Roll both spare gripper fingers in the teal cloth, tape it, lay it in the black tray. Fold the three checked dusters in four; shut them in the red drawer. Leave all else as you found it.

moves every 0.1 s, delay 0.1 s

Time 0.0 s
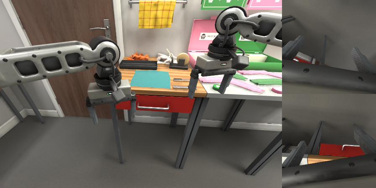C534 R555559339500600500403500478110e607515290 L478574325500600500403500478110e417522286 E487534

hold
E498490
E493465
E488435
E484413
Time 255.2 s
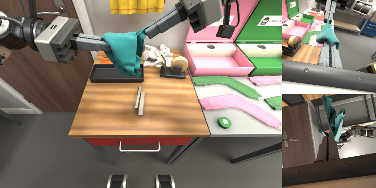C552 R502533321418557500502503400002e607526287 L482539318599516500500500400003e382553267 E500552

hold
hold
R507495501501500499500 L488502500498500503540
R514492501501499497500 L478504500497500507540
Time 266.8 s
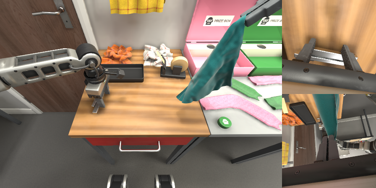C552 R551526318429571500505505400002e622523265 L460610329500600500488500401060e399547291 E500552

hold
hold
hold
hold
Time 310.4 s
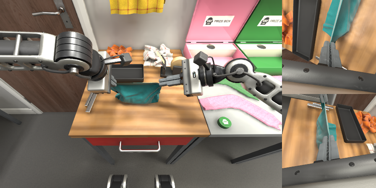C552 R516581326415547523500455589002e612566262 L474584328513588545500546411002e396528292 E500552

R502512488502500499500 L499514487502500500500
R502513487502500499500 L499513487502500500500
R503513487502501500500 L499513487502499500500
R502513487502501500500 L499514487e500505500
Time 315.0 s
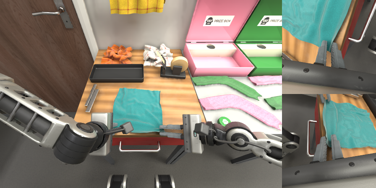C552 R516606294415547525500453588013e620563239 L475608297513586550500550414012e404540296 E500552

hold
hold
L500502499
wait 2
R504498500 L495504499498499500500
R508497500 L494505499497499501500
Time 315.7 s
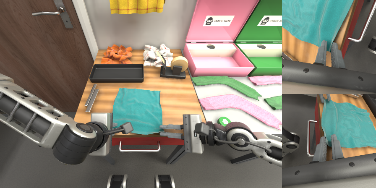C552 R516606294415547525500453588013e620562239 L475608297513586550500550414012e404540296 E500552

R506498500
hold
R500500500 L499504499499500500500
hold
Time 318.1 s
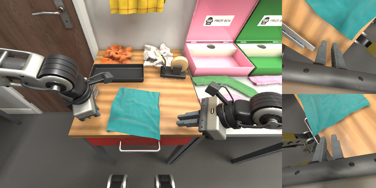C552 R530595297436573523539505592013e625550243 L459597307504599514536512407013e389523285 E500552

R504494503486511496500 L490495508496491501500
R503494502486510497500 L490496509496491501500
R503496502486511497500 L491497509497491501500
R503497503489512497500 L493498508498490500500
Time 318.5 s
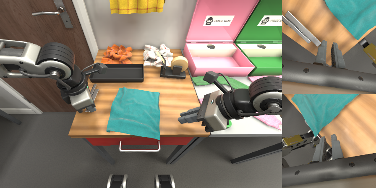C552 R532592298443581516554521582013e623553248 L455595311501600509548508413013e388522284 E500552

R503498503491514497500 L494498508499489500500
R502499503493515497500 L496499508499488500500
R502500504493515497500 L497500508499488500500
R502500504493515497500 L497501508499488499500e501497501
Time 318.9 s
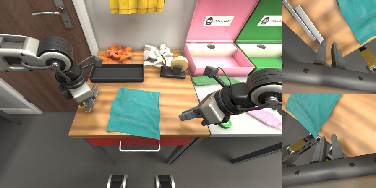C552 R533592300450585517571528565013e621557252 L452595314500600507562506422013e388522284 E500552

R501499503493515497500 L497501508499488499500
R501499502493515497500 L497500508499488500500
R502500503493515497500 L497500508499488500500
R502500503493515498500 L498500508499488499500
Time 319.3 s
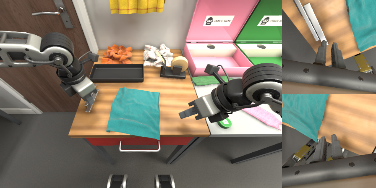C552 R534591301458589518584531544013e618560256 L451595318499600505576504435013e389521285 E500552

R502500503493515498500 L497500508499488499500
R502500503493514497500 L497500508499488500500
R502499503493514497500 L497500508499488500500
R502499502493515497500 L497500508499488500500
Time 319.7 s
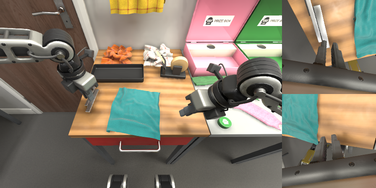C552 R535591302466592517593531521013e615563260 L450595321499600503586502450013e389522285 E500552

R501499502493515497500 L497500508499488499500
R501500502493515497500 L497500508499487499500
R502500503493515497500 L497500508499487500500
R502499502492515497500 L498500508499488500500
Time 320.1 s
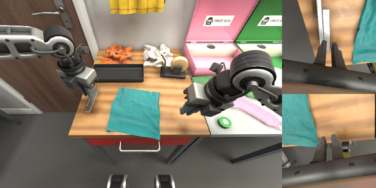C552 R535591303473595514596528496013e611565265 L448595325500600502594501467013e390522286 E500552

R501499502492515497500 L498500508499488499500
R501500502493515497500e495497511 L497500508499488499500
R501499502494513498500e499491511 L497500508499489500500
R502499501496508499500 L499500505499493500500
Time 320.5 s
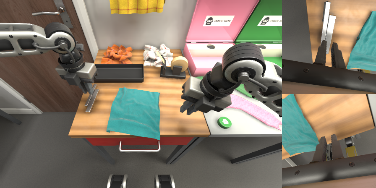C552 R536591304480598508593522471013e607566270 L447595328500600500599500484013e391523287 E500552

hold
hold
hold
L499504507501500500512
L498507515
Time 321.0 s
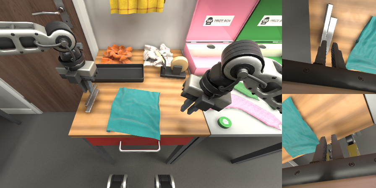C552 R536590304480598507592521467013e607564272 L447595329500600499599500489013e391523287 E500552

L498508518
L499508518e511501510
L499508518
L499508518
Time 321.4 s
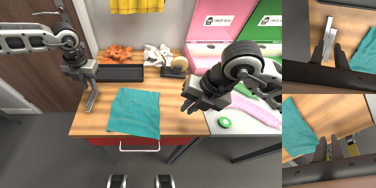C552 R536591304480598507592521467013e607564272 L447598336500600499599500489025e394524290 E500552

L499508517
L499508515501500501500
L499508510
L499508506
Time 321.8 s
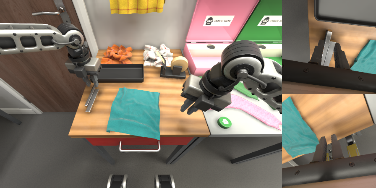C552 R536591304480598507592521467013e607564272 L446602344500600500599500489025e399527294 E500552

L499508504
L500508503
L501508502
L500508501
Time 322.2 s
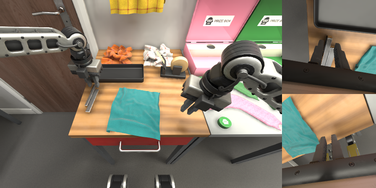C552 R536591304480598507592521467013e607564272 L446605346500600500599501489025e400528295 E500552

L500508502
L500507502
L500504501
hold
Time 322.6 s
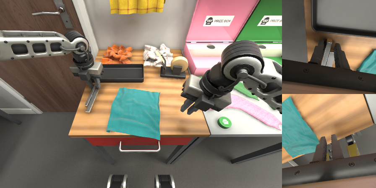C552 R536591304480598507592521467013e607564272 L446609346499600500599501489025e401530295 E500552

hold
L500500500500500499492
hold
L500500500500500500492
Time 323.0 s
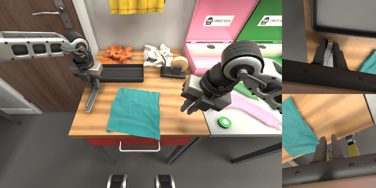C552 R536591304480598507592521467013e607564272 L446609346500600501599500489017e400530295 E500552

hold
L500500500500500500494
hold
L500500500500500500494
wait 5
L499499500499500496500
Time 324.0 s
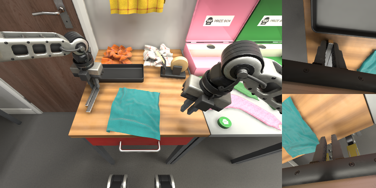C552 R536591304480598507592521467013e607564272 L446609346500600501599500489014e400530295 E500552

L497498500499500493500
L496498500499500491500
L497497500499500490500
L497497500498500489500
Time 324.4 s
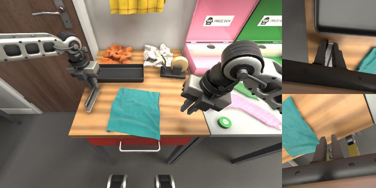C552 R536591304480598507592521467013e607564272 L445608346511599499599489489014e397531293 E500552

L497498500498500488500
L498498500499500488500
L498498499499500487500
L498499498498500487500
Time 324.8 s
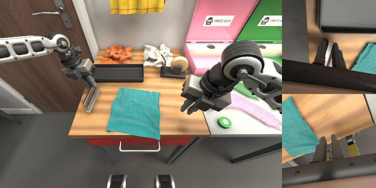C552 R536591304480598507592521467013e607564272 L444607346528596497595472489014e393533289 E500552

L497499499498500487500
L497498499499500488500
L498499498499500488500
L498499495498500487500
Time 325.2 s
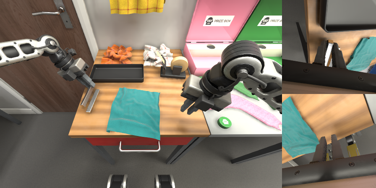C552 R536591304480598507592521467013e607564272 L443607346546589495588454490014e390537285 E500552

L498499493498500486500
L498500492498500486500
L498501491498500486500
L498500491498500486500
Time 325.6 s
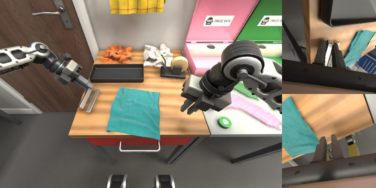C552 R536591304480598507592521467013e607564272 L442607342565576492575434491014e387543280 E500552

L498500492499500487500
L499500495499500492500
L500500498
hold
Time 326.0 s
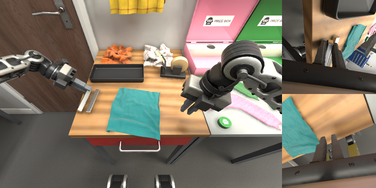C552 R536591304480598507592521467013e607564272 L441607340574567492566425492014e386545278 E500552

hold
L500500500500500500510
L500500500500500500506
hold
hold
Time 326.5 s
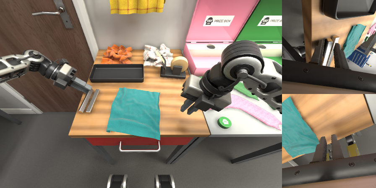C552 R536591304480598507592521467013e607564272 L441607340574567492566426492020e386545278 E500552

hold
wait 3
L498498500
L496496500
L494495500
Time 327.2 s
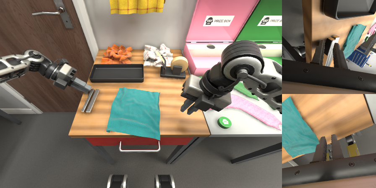C552 R536591304480598507592521467013e607564272 L441606340574567491566426492020e386545278 E500552

L494495500
L495495500
L497495499500500502500
L500496496501500508500
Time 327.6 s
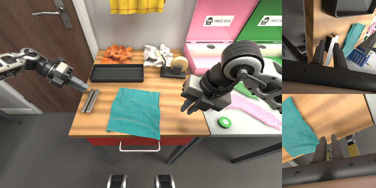C552 R536591304480598507592521467013e607564272 L439604340574567492566426492020e385544277 E500552

L502497494502500515500
L503497492502500518500
L504497491502500518500e496482499
L505497491502500518500e499482503
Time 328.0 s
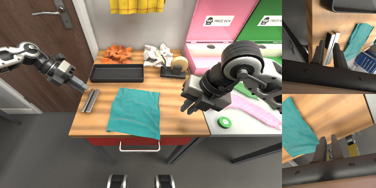C552 R536591304480598507592521467013e607564272 L439603337560580493579439491020e383539276 E500552

L505496491502500519500
L505496491502500519500
L504496491502500518500
L504496491501500518500
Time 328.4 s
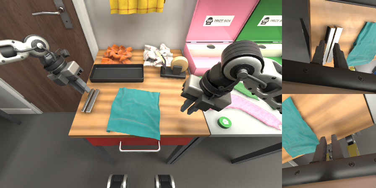C552 R536591304480598507592521467013e607564272 L441601333536593496593464489020e383532277 E500552

L504495491501500518500
L504495491502500518500
L503495491502500517500
L502497495501500511500
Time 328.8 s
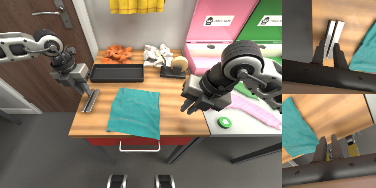C552 R536591304480598507592521467013e607564272 L443599330509600499599491489020e386528282 E500552

hold
hold
hold
L497504500500500500540
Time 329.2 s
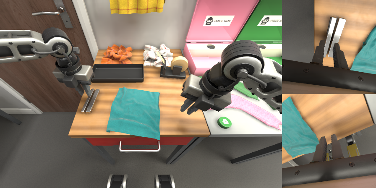C552 R536591304480598507592521467013e607564272 L443598328500600500599500489020e388527285 E500552

L494509500500500500540
L493511499500500500529
L493510500
L493510500
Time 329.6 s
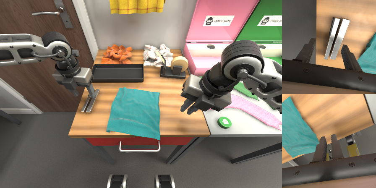C552 R536591304480598507592521467013e607564272 L441601328500600500599500489060e388528284 E500552

L493510500500500499500
L496506500
L498502500
hold
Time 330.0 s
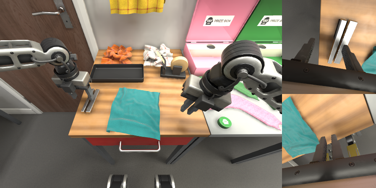C552 R536591304480598507592521467013e607564272 L439605328500600500599500489063e387529283 E500552

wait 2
L500502500
L500504500
L500505500
L500504500
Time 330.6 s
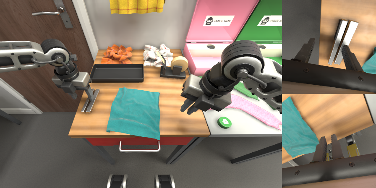C552 R536591304480598507592521467013e607564272 L439606328500600500599500489063e387530283 E500552

L500504500
L500504500500500501500
L500500500500500500500
hold
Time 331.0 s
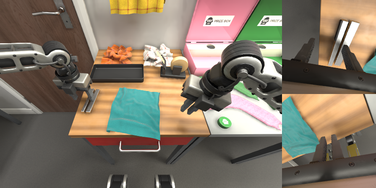C552 R536591304480598507592521467013e607564272 L439607328500600500599500489063e387530283 E500552

hold
hold
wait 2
L502500500500500501500
L504500500
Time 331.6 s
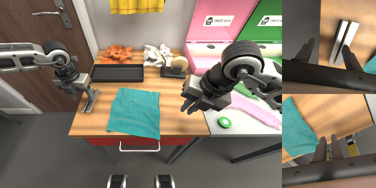C552 R536591304480598507592521467013e607564272 L439607328500600500599500489063e387530283 E500552

L505500500
L504500500
L503500500
hold
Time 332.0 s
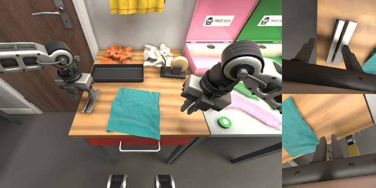C552 R536591304480598507592521467013e607564272 L441607328500600500599500489063e388530284 E500552

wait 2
L499501500
hold
L501502500
L503502499
L504502499
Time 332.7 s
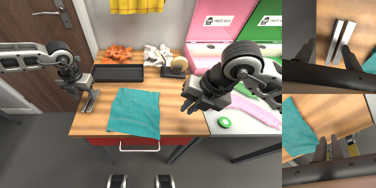C552 R536591304480598507592521467013e607564272 L441607328500600500599500489063e388530284 E500552

L504502499
hold
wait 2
L501500500
L500498500
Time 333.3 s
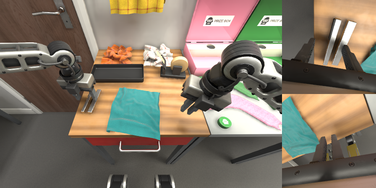C552 R536591304480598507592521467013e607564272 L442607328500600500599500489063e388530285 E500552

L496497500
L491498501
L489500501
L490501501
